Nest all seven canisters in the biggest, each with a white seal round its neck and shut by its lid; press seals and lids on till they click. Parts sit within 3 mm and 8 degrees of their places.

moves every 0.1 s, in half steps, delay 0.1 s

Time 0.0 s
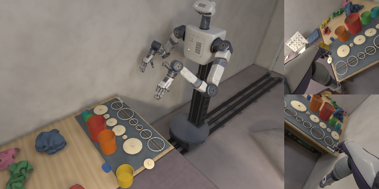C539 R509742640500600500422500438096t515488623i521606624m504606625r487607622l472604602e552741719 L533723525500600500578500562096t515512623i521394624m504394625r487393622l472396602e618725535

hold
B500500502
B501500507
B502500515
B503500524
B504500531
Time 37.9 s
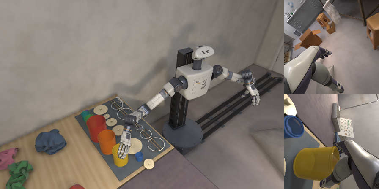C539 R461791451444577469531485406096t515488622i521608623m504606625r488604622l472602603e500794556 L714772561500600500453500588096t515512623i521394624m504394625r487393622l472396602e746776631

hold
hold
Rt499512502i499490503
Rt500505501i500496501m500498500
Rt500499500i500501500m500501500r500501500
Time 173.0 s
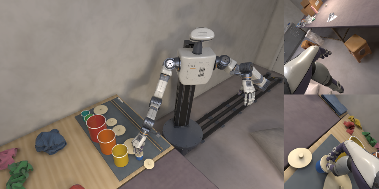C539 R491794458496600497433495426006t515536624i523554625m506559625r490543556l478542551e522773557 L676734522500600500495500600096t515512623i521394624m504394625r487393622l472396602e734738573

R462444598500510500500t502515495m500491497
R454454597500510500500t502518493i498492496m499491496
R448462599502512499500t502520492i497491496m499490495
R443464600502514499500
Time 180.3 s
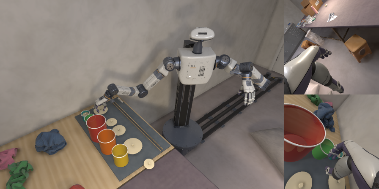C539 R417779540490599505404492472027t515526624i524568625m506568625r490540566l478539560e496775596 L676734523500600500494500600096t515512623i521394624m504394625r487393622l472396602e734738573

R607496443503484500500
R605496440503484500500
R599498436503484500500
R600502431503484500500
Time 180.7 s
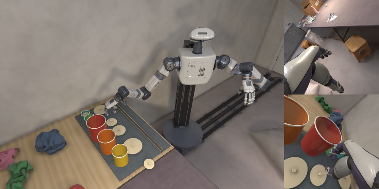C539 R439778529488599505408491462027t515526624i524568625m506568625r490540566l478539560e502779594 L676734523500600500494500600096t515512623i521394624m504394625r487393622l472396602e734738573

R598504430503484500500
R596506428503484500500
R592506426501484502500
R590510423501484502500
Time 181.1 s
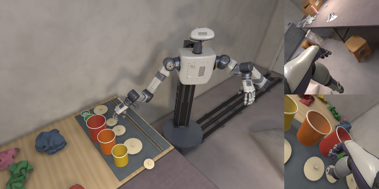C539 R458779514486599506413491452027t515526624i524568625m506568625r490540566l478539560e507781587 L676734523500600500494500600096t515512623i521394624m504394625r487393622l472396602e734738573

R586512421503484500500
R584514418503484500500
R581516415501486502500
R580518413501486502500
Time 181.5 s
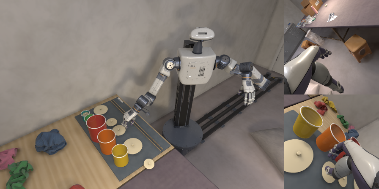C539 R476781497485599506419491442027t515526624i524568625m506568625r490540566l478539560e514781576 L676734523500600500494500600096t515512623i521394624m504394625r487393622l472396602e734738573

R576518414501486502500e529488447
R572520412501486502500
R568524409501486502500
R567528408501486502500
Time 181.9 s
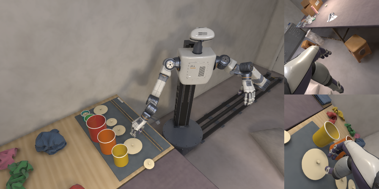C539 R491785479483598506425491435027t515526624i524568625m506568625r490540566l478539560e520778565 L676734523500600500494500600096t515512623i521394624m504394625r487393622l472396602e734738573

R564530405501488502500
R561534402501488502500
R553538403501490502500
R548544406500490500500
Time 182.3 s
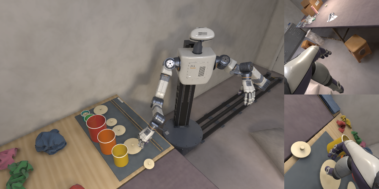C539 R503792460481598506431491428027t515526624i524568625m506568625r490540566l478539560e529771552 L676734523500600500494500600096t515512623i521394624m504394625r487393622l472396602e734738573

R540552415500492500500
R529558430500494500500
R512554459
R501546484
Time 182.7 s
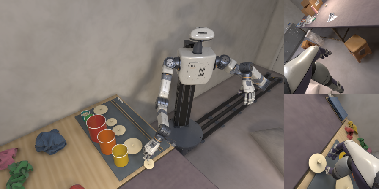C539 R510802443480598507435492425027t515526624i524568625m506568625r490540566l478539560e536762542 L676734523500600500494500600096t515512623i521394624m504394625r487393622l472396602e734738573

R494528499
R497512502
hold
hold
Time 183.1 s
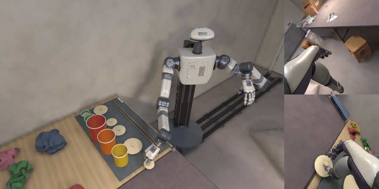C539 R510807443480598506435491425027t515526624i524568625m506568625r490540566l478539560e537763542 L676734523500600500495500600096t515512623i521394624m504394625r487393622l472396602e734738573

hold
R498510501502500499500
R498520504503500498500
R498524504
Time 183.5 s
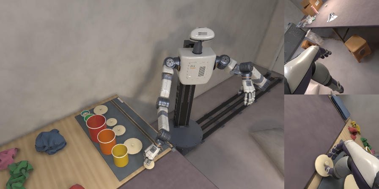C539 R510809443481598507435493425027t515526624i524568625m506568625r490540566l478539560e537763542 L676734523500600500494500600096t515512623i521394624m504394625r487393622l472396602e734738573

R497522502
R498516501
hold
hold
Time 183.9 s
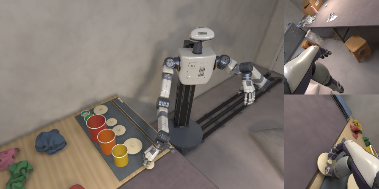C539 R510812443481598507435493425027t515526624i524568625m506568625r490540566l478539560e537763542 L676734523500600500494500600096t515512623i521394624m504394625r487393622l472396602e734738573

hold
Rt500502500i500497500m500497500
Rt500503500i500496500m500496500
Ri500496500m500496500
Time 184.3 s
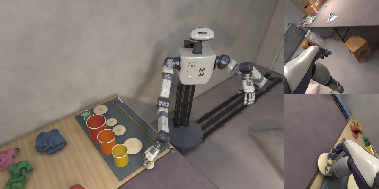C539 R510812443481598507435493425023t515527624i524565625m506565625r490540566l478539560e537763542 L676734523500600500494500600096t515512623i521394624m504394625r487393622l472396602e734738573

Rt500503500i500496500m500496500
Ri500496500m500496500
Rt500503500i500496500m500496500
Rt500498500i500495500m500496500
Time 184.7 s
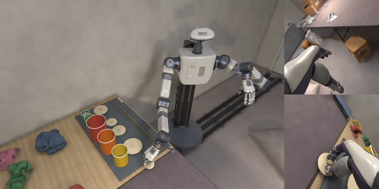C539 R510812443481598507435493425015t515530624i524560625m506560625r490540566l478539560e537763542 L676734523500600500494500600096t515512623i521394624m504394625r487393622l472396602e734738573

Ri500495500m500496500
Ri500495500m500496500
Ri500495500m500495500
Ri500495500m500495500
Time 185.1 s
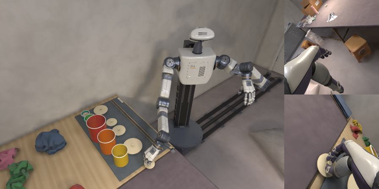C539 R510812443481598507435493425012t515528624i524554626m506556625r490540566l478539560e537763542 L676734523500600500494500600096t515512623i521394624m504394625r487393622l472396602e734738573

Rm500495500
Rt500507499i499498499m500498499
Rt501516497i498495498m499496497r500500498l501500497
Rt502523493i498492496m499493495r500500497
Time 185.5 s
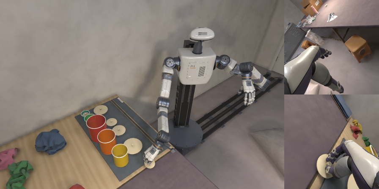C539 R510812443481598507435493425009t515528624i524552625m507553625r490540566l478539560e537763542 L676734523500600500494500600096t515512623i521394624m504394625r487393622l472396602e734738573

Rt502519494r500500497
Rt501512496i498494497m500493496r500500497l501501497
Rr500500497
Rr500500497l500500498
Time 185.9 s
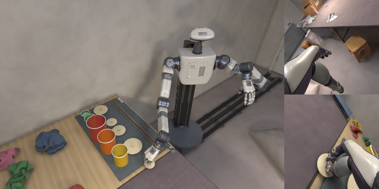C539 R510812443481598507435493425007t515530624i523552625m507554625r490540561l479540555e537763542 L676734523500600500494500600096t515512623i521394624m504394625r487393622l472396602e734738573

Rr500500497l500500498
R500494503
R497480510m499494497r500501498l500501498
R489466525
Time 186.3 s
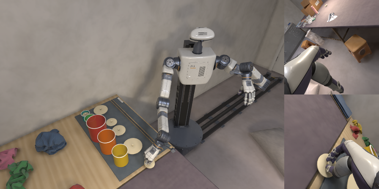C539 R510811444481598507435493425008t515530624i523552625m507554625r490540559l479540553e537763542 L676734523500600500494500600096t515512623i521394624m504394625r487393622l472396602e734738573

R474462556500502500500
R460466585499504498500t501514496r499501499l500501499
R451470599499506498500t501516495i498493497m499492496
R445470601499506498500t501518495i498492497m499491496r500501499l500501499
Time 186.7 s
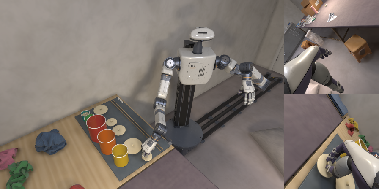C539 R504804456482598507433493426007t515530624i523552625m506554625r490541557l478541552e531771551 L676734523500600500495500600096t515512623i521394624m504394625r487393622l472396602e734738573

R439472600499508498500t501519494i498491496m499491495r500501499e445536578
R437474597499508498500t501518494r500502499
R433472595499510498500
R429472593499510498500
